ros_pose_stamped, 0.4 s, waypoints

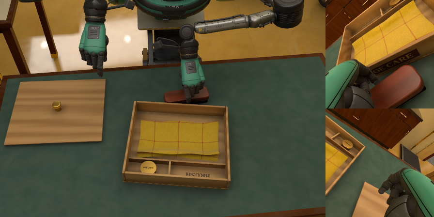R 478 -246 203, 1 0 -100, 99 -12 1, 34, tips 15 13 125, 15 80 125, 6 43 74, -10 40 66, -21 39 59. L 463 25 34, -1 1 -100, -99 -11 1, 29, tips 15 -16 124, 14 -77 125, 6 -44 68, -10 -40 61, -21 -40 55. Base. Camera 1313 -103 1008, -63 3 -78, 5 100 0
right_pose: {position: {x: 0.4778, y: -0.2462, z: 0.2031}, orientation: {x: 0.749, y: 0.662, z: 0.002, w: 0.001}}
right_gripper: {position: 0.0339}
right_thumb: {thumb_x: 0.0147, thumb_y: 0.0128, thumb_z: 0.1245}
right_index: {index_x: 0.0147, index_y: 0.0801, index_z: 0.1254}
right_middle: {middle_x: 0.0059, middle_y: 0.0433, middle_z: 0.0744}
right_ring: {ring_x: -0.0099, ring_y: 0.0400, ring_z: 0.0658}
right_little: {little_x: -0.0211, little_y: 0.0394, little_z: 0.0592}
left_pose: {position: {x: 0.4632, y: 0.0254, z: 0.0341}, orientation: {x: -0.744, y: 0.668, z: 0.007, w: 0.001}}
left_gripper: {position: 0.0290}
left_thumb: {thumb_x: 0.0149, thumb_y: -0.0161, thumb_z: 0.1245}
left_index: {index_x: 0.0136, index_y: -0.0767, index_z: 0.1252}
left_middle: {middle_x: 0.0062, middle_y: -0.0435, middle_z: 0.0679}
left_ring: {ring_x: -0.0100, ring_y: -0.0402, ring_z: 0.0606}
left_little: {little_x: -0.0212, little_y: -0.0396, little_z: 0.0550}
base: {forward: 0.0000, left: 0.0000, turn_left: 0.000}

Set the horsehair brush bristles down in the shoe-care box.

right_pose: {position: {x: 0.4787, y: -0.2461, z: 0.2039}, orientation: {x: 0.749, y: 0.662, z: 0.002, w: 0.001}}
right_gripper: {position: 0.0333}
right_thumb: {thumb_x: 0.0148, thumb_y: 0.0129, thumb_z: 0.1245}
right_middle: {middle_x: 0.0057, middle_y: 0.0435, middle_z: 0.0745}
right_ring: {ring_x: -0.0100, ring_y: 0.0399, ring_z: 0.0657}
right_little: {little_x: -0.0215, little_y: 0.0396, little_z: 0.0587}
left_pose: {position: {x: 0.4632, y: 0.0254, z: 0.0381}, orientation: {x: -0.743, y: 0.669, z: 0.003, w: 0.007}}
left_gripper: {position: 0.0145}
left_thumb: {thumb_x: 0.0169, thumb_y: -0.0457, thumb_z: 0.1174}
left_index: {index_x: 0.0182, index_y: -0.0470, index_z: 0.1174}
left_middle: {middle_x: 0.0062, middle_y: -0.0446, middle_z: 0.0629}
left_ring: {ring_x: -0.0100, ring_y: -0.0412, ring_z: 0.0576}
left_little: {little_x: -0.0214, little_y: -0.0410, little_z: 0.0517}
base: {forward: 0.0000, left: -0.0001, turn_left: 0.000}
